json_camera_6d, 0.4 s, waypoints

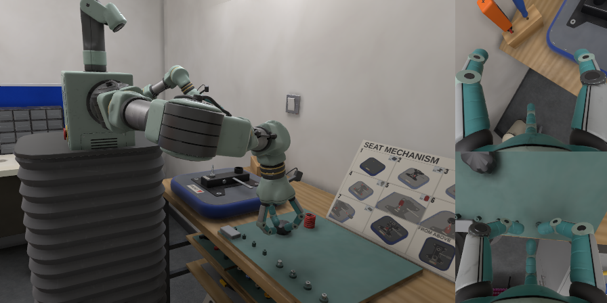R 131 198 822, 14 95 29, 18 26 -95, 26, tips 0 -21 133, 18 10 133, -18 11 133. L -90 -154 1508, 56 81 16, -4 23 -97, 142, tips 0 82 147, 71 -41 147, -71 -41 147. Base. Camera 479, 3 -97 -24
{"right": {"position": [0.131, 0.198, 0.822], "rotation": [0.974, -0.187, 0.130, 0.177, 0.264, -0.948], "gripper": 0.026, "thumb": [0.000, -0.021, 0.133], "index": [0.018, 0.010, 0.133], "middle": [-0.018, 0.011, 0.133]}, "left": {"position": [-0.090, -0.154, 1.508], "rotation": [0.826, -0.541, -0.160, -0.041, 0.225, -0.973], "gripper": 0.142, "thumb": [0.000, 0.082, 0.147], "index": [0.071, -0.041, 0.147], "middle": [-0.071, -0.041, 0.147]}, "base": [0.000, 0.000, 0.000]}

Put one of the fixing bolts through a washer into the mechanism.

{"right": {"position": [0.133, 0.230, 0.792], "rotation": [0.984, -0.016, 0.176, 0.175, 0.241, -0.955], "gripper": 0.026, "thumb": [0.000, -0.022, 0.133], "index": [0.018, 0.010, 0.133], "middle": [-0.019, 0.010, 0.133]}, "left": {"position": [-0.089, -0.154, 1.508], "rotation": [0.826, -0.541, -0.159, -0.040, 0.224, -0.974], "gripper": 0.142, "thumb": [0.000, 0.082, 0.147], "index": [0.071, -0.041, 0.147], "middle": [-0.071, -0.041, 0.147]}, "base": [0.000, 0.000, 0.000]}
